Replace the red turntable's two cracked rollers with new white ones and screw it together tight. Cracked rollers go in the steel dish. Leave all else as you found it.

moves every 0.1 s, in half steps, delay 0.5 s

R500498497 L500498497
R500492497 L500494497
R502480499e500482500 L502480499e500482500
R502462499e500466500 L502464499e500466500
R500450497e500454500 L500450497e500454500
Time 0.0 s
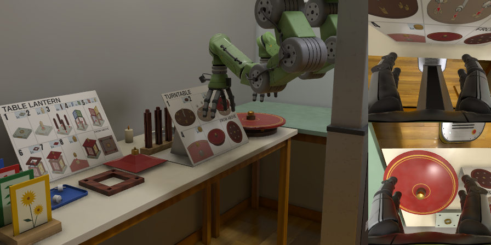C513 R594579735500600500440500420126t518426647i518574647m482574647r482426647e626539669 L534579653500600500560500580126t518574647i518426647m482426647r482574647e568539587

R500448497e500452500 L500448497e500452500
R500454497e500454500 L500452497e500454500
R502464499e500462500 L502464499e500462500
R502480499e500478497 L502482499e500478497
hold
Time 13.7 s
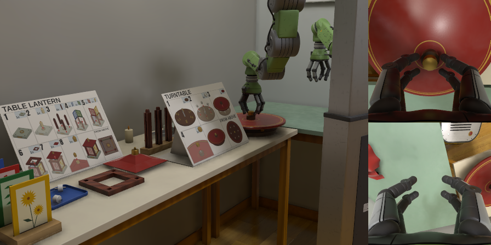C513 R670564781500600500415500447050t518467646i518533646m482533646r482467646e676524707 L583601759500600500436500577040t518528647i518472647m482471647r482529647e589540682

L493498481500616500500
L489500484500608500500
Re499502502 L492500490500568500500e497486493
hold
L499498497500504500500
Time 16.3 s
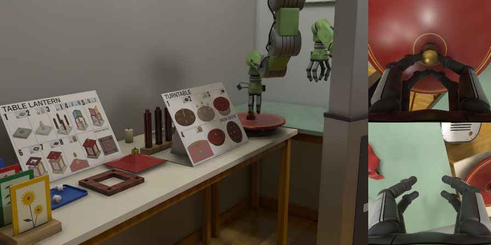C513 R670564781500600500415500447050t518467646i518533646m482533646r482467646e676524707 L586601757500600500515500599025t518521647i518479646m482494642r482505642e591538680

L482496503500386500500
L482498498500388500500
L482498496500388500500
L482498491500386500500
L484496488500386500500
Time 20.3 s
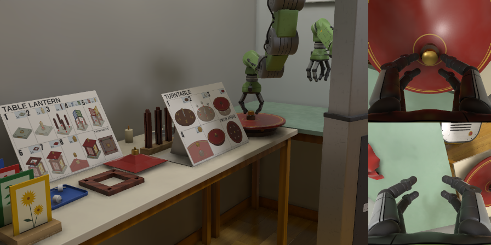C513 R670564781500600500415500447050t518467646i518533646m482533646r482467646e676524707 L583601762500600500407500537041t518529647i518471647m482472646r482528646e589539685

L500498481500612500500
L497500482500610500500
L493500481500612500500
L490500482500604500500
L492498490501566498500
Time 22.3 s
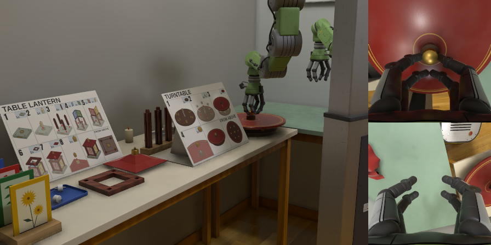C513 R670564781500600500415500447050t518467646i518533646m482533646r482467646e676524707 L585601754500600500576500566025t518521646i518480646m482494640r482506640e590538677

L496498514500386500500
L493498515500386500500
L491498511500388500500
L488496509501388498500
L484498507501386498500
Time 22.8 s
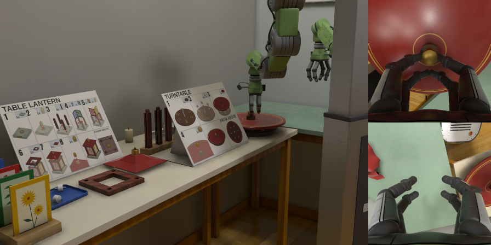C513 R670564781500600500415500447050t518467646i518533646m482533646r482467646e676524707 L586601758500600500501500600025t518520646i518479646m482494641r482506641e591539680

L483498504500386500500
L484498499500386500500
L483498497500388500500
L484498492500388500500
L486498489500388500500
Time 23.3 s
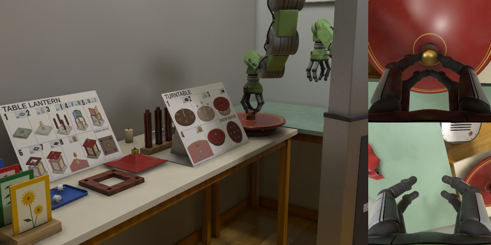C513 R670564781500600500415500447050t518467646i518533646m482533646r482467646e676524707 L584601762501600500409500542025t518520646i518479646m482494641r482506641e589539684

L488498485500386500500
L489498484500386500500
L493498481500388500500
L495498481500388500500
L500498481501388498500
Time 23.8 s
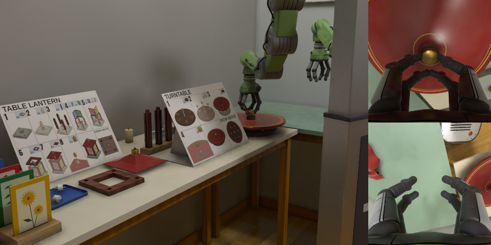C513 R670564781500600500415500447050t518467646i518533646m482533646r482467646e676524707 L579601762500600500418500443025t518520646i518480646m482494641r482506641e588541684

L503498480501386498500
L506498483500394500500
L505498489500434500500
L503498495500476500500
hold
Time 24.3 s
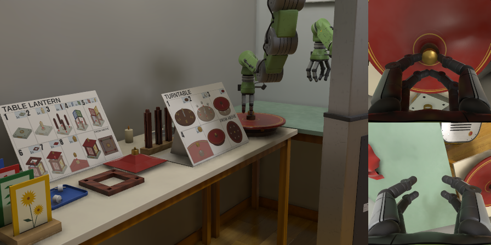C513 R670564781500600500415500447050t518467646i518533646m482533646r482467646e676524707 L577601757500600500509500400025t518520646i518479646m482494641r482506641e588544680

hold
Lt500486494i500521491m500508496r500492496
Lt500495499i500508498m500503499r500497499
L501498498500502500500t500501500i500499500m500499500r500501500
L500498500500510500500t500501500i500499500m500499500r500501500
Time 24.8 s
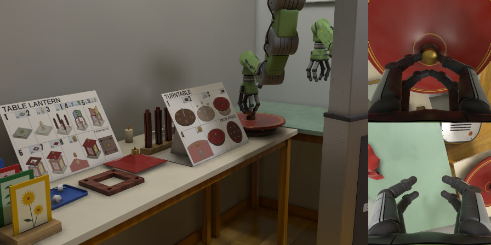C513 R670564781500600500415500447050t518467646i518533646m482533646r482467646e676524707 L578601755500600500556500417025t518520646i518479646m482494641r482506641e588545679

L497498505500548500500t500501500i500499500m500498500r500502500
L494498510500588500500t500502500i500499500m500498500r500502500
L496498514500608500500t500505500i500495500m500492502r500508502
L499498516500612500500t500508500i500493500m500485504r500515504
L503498514500612500500t501504500i500495500m500484504r500516504
L506498513500612500500i500499500m500488503r500512503
L510498511501612498500m500493501r500507501
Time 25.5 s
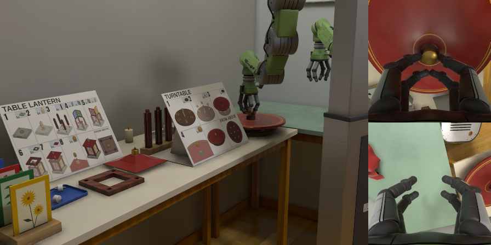C513 R670564781500600500415500447050t518467646i518533646m482533646r482467646e676524707 L578601756500600500535500406030t518523647i518476647m482492642r482508642e588544680

L514500508501612498500m500496501
L515498507502614501500r500502500
L514498504502612501500
L515500498500612500500m500499500r500501500
L517498496500612500500
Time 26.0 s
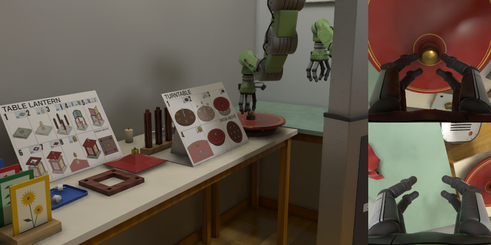C513 R670564781500600500415500447050t518467646i518533646m482533646r482467646e676524707 L578601761500600500437500422042t519529647i518471647m482475646r482525646e588541684

L517498492500612500500
L515498491500612500500
L513500487500612500500
L510498483501612498500
L507498481501612498500
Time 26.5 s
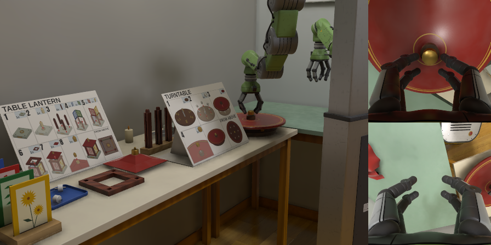C513 R670564781500600500415500447050t518467646i518533646m482533646r482467646e676524707 L582601762500600500400500505041t519529647i518471647m482472647r482528646e589540685

L503498480502612501500
L500500481502612501500
L498500480500612500500
L493500481500612500500
L491498485500604500500
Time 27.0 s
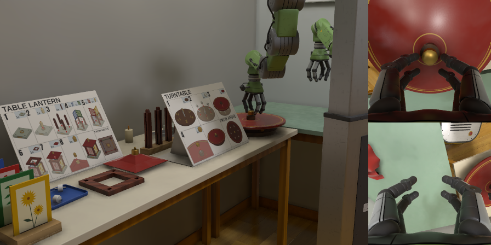C513 R670564781500600500415500447050t518467646i518533646m482533646r482467646e676524707 L586601760500600500454500589041t519529647i518472647m482472647r482528646e590539683

L492498490500566500500
L496498495500526500500
L499500497
hold
Lt500497500i500503500m500503500r500498500
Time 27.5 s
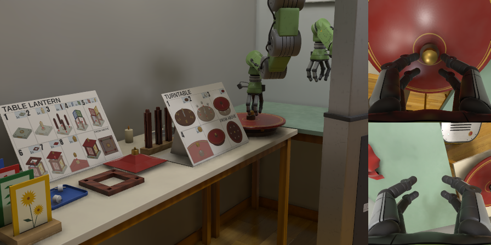C513 R670564781500600500415500447050t518467646i518533646m482533646r482467646e676524707 L585601755500600500561500579041t519529647i518472647m482472647r482528646e590539677

L499498497t500491500i500509500m500509500r500492500
Lt500496500i500502500m500502500r500498500
Lt500494498i500509497m500509497r500491498
Lt500487495i500520493m500519493r500481494
Lt500480493i500529489m500528489r500472489
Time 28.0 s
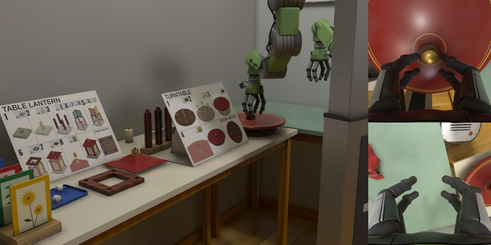C513 R670564781500600500415500447050t518467646i518533646m482533646r482467646e676524707 L585601754500600500576500565041t519529647i518472647m482472647r482528646e590539677

L501498498500492500500t500481493i500527489
L505498503500454500500t500480493i500528489m500512495r500488495
L506498509500412500500
L507498511500392500500
L505498515500388500500
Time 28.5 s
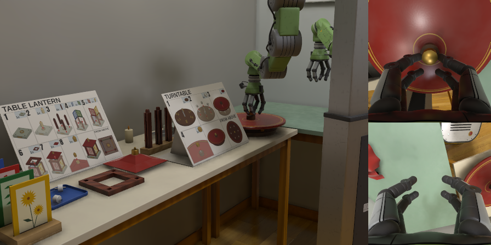C513 R670564781500600500415500447050t518467646i518533646m482533646r482467646e676524707 L585601754500600500576500565026t519521646i518479646m482484644r482517644e590539677

L501498514500386500500
L496498514500386500500
L494498513500386500500
L491498511500388500500
L488498509500388500500
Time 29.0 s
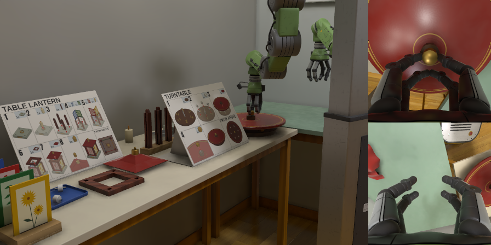C513 R670564781500600500415500447050t518467646i518533646m482533646r482467646e676524707 L586601756500600500531500595025t519520646i518480646m482495641r482506641e591539679

L484498507500386500500
L483498504500386500500
L482498498500386500500
L482498496500386500500
L484498492500388500500
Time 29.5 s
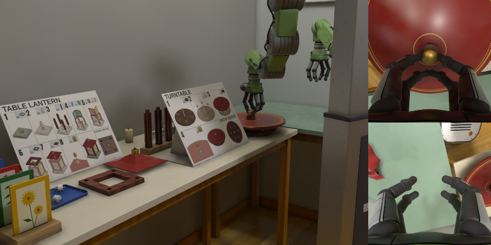C513 R670564781500600500415500447050t518467646i518533646m482533646r482467646e676524707 L585601761500600500426500568025t519520646i518480646m482495641r482506641e590539684

L486498489500388500500
L485498486500386500500
L489498484500386500500
L493498481500388500500
L495498481500388500500
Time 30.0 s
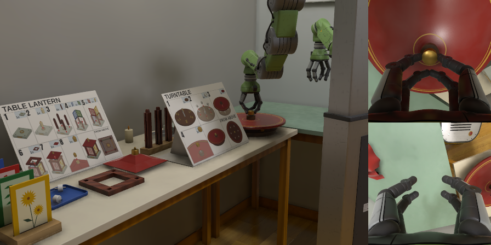C513 R670564781500600500415500447050t518467646i518533646m482533646r482467646e676524707 L580601762500600500405500470025t519520646i518480646m482495641r482506641e588541685

L498498480500388500500
L503498480500388500500
L506498483500394500500
L505498489500432500500
hold
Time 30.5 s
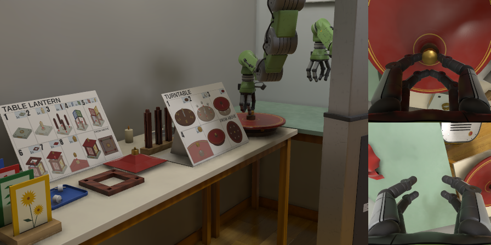C513 R670564781500600500415500447050t518467646i518533646m482533646r482467646e676524707 L577601759500600500478500402025t519520646i518479646m482495641r482506641e587543682

hold
hold
L499492497
L499486497
L499488497
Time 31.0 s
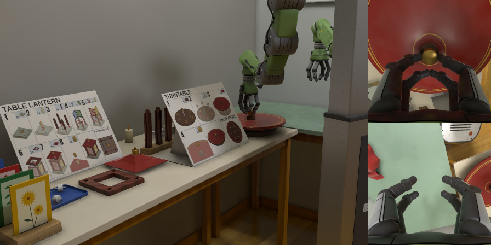C513 R670564781500600500415500447050t518467646i518533646m482533646r482467646e676524707 L578601755500600500556500417025t519520646i518479646m482495641r482506641e588545679

hold
hold
hold
hold
R475506499500498500500 L501472494500506500500
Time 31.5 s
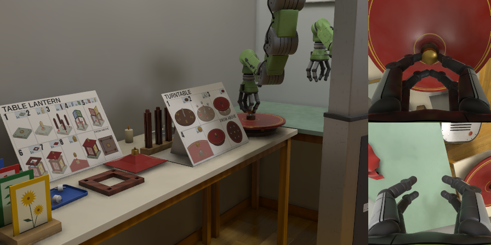C513 R670564781500600500415500447050t518467646i518533646m482533646r482467646e676524707 L578599755500600500556500417025t519520646i518479646m482495641r482506641e588545679

R447514502500494500500 L502450485500514500500
R421520506500490500500 L507452469500536500500
R405524505502490501500 L509466454500558500500
R396526504502490501500 L510474445500570500500
R394528505502488501500 L511480444500572500500
R392528499502488501500 L511484444498572499500
R394528493502488501500 L511486444498574499500
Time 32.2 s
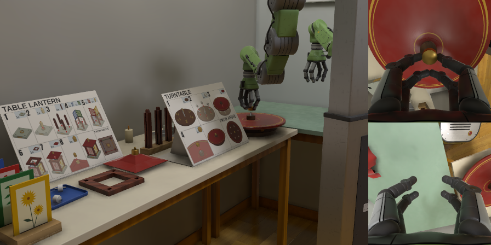C513 R665566781500600499416500445050t518467646i518533646m482533646r482467646e675525708 L578594754500600500552500415025t519520646i518479646m482495641r482506641e588545678

R395526484501488503500 L511484444499574502500
R397526476501488503500 L513484445499574502500
R399526466502488501500 L513484445498572499500
R402526456503488502500 L512486442498572499500
R406524447502488504500 L511486444499572502500
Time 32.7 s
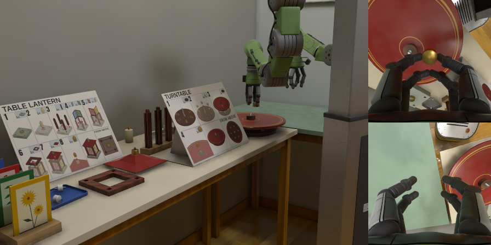C513 R638574783501600499422500437050t518467646i518533646m482533646r482467646e667530715 L581587741500600501495501400025t519520646i518479646m482495641r482506641e590546666

R409522442501488503500 L511484444499572502500
R411522438501488503500 L512484446498570499500
R415524436501488503500 L513486449498566499500
R422528440499490502500 L509488459500554500500
R434532450499492502500 L507492469499540502500e502482471
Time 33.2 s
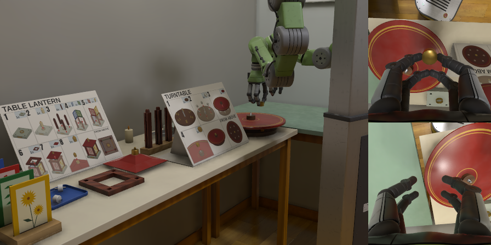C513 R608582775501600500431501428050t518467646i518533646m482533646r482467646e656535717 L584583725500600501429501430025t519520646i518479646m482495641r482506641e592543649

R459538468501494503500 L505496484497522501500e501486487
R483540485 Le499492497
R498528496e502506497
Re503498499
hold
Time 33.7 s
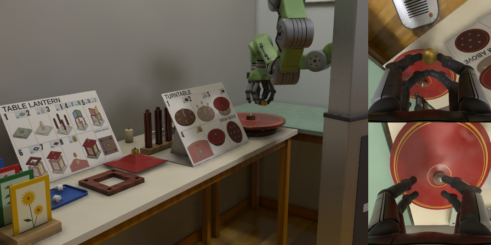C513 R585589759501600500438501421050t518467646i518533646m482533646r482467646e646536715 L586580712500600501402500480025t519520646i518479646m482495641r482506641e593539638

hold
hold
hold
hold
hold
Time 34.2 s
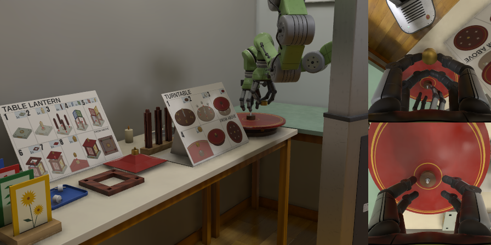C513 R581596757500600500440500420050t518467646i518533646m482533646r482467646e645537714 L587580711500600500401500486025t519520646i518479646m482495641r482506641e593537637

hold
R503500499 L504498498
R504500500 L506498499i500529487
hold
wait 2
R504514500
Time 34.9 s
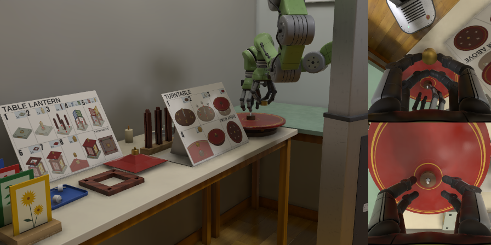C513 R581596757500600500440500420050t518467646i518533646m482533646r482467646e646537714 L587580711500600500401500486025t519520646i518479646m482495641r482506641e593537637

R505530503
R503536502
R503534499
R503532499
R503528499
